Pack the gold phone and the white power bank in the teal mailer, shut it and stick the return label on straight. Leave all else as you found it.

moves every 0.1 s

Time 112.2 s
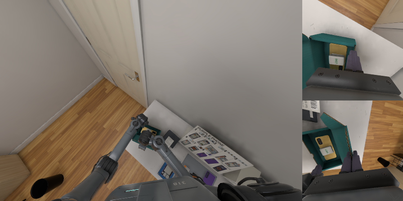C569 R486713239489596475463473411007e554647191 L484744286500600500539500592000e444649215 E493569

hold
hold
Re505501500
hold
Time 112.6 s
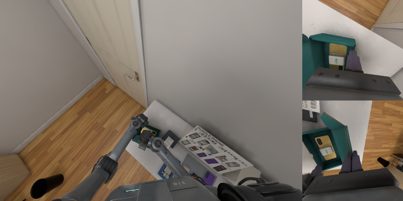C569 R486713239489596475463472411007e556647191 L484744286500600500539500592000e444649215 E493569

hold
hold
Re502501504
R502501503500500500507
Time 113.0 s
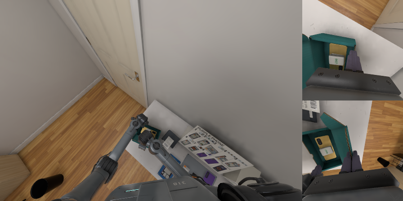C569 R486713239489596475463472411007e557647191 L484744286500600500539500592000e444649215 E493569

R505497511
R508493519
R509491522501500499500e500503512
R509487521503500499500e506504515
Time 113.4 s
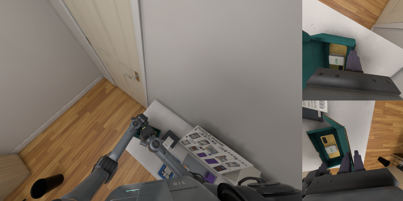C569 R489711245489596475462473411014e557648194 L484744286500600500539500592000e444649215 E493569

R508480517505500498500
R506476513507500497500
R504476511509500496500
R503481507507500497500
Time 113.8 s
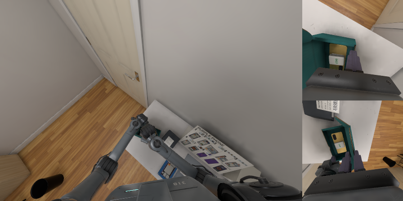C569 R492701252494599486462484409014e565650203 L484744286500600500539500592000e444649215 E493569

R502490503503500498500
hold
R500500500500500500500
R500500500500500500486
hold
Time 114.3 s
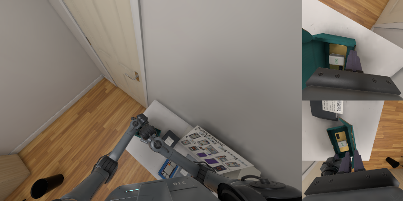C569 R492698253495599489461488409014e567650206 L484744286500600500539500592000e444649215 E493569

hold
hold
hold
hold
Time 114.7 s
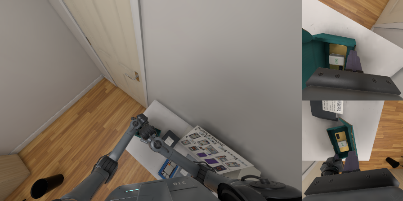C569 R492698253495599489461488409000e567650206 L484744286500600500539500592000e444649215 E493569

hold
hold
R498505496502500499500
R497510493504500499500
R498510495503501499500
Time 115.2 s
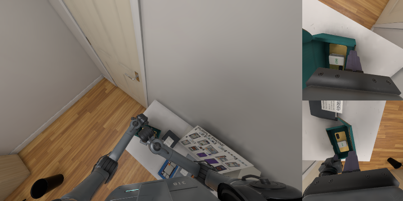C569 R492701251497600492461491408000e569650208 L484744286500600500539500592000e444649215 E493569

R500508500 L499501500
R503507506 L497493501
R505509511 L492483503
R506514514 L481472507
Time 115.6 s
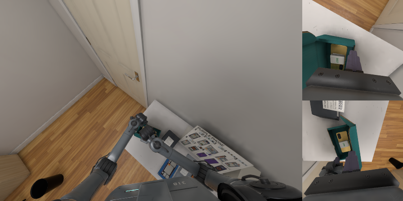C569 R493703255497600492460492409000e568650208 L481738287500600500539500592000e443649214 E493569

R507520515 L470466508500500500540
R506524513 L459464504500500500540
R504527509 L453465494499500499540
R502529503 L452468483499500499540
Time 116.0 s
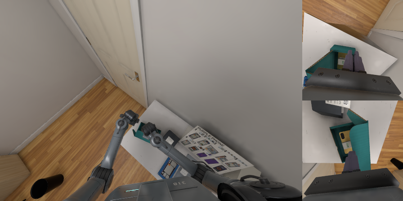C569 R495713260497600492460492409000e565650206 L464723287501600500539499592014e440650205 E493569

R500528497 L456473473499500499540
R499526493 L467481459499500499528
R498520492 L480489451
R502502501 L490495458499500500500
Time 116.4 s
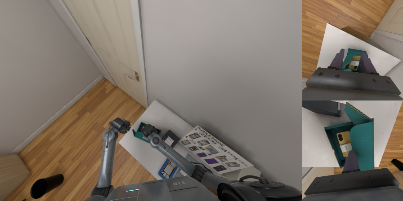C569 R494722258497600492460492409000e563650205 L451715270503600499539499592050e444649186 E493569

R508484512 L495497472
R515469512501500500500 L499498487
R520463499501500500540 L500500495
R528469479502500500540
